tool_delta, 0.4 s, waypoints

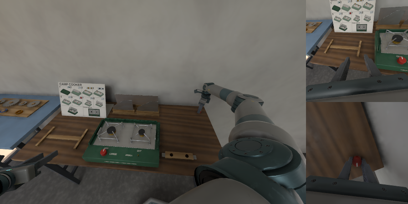R 440 699 698, 0 100 0, 60 0 80, 32. L -510 523 219, -15 65 75, 98 0 20, 52. Base. Head -32 40. Camera 718, 0 65 76, 100 0 0

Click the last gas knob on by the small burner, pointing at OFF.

R500498478500500499468 L500500500 B500500500
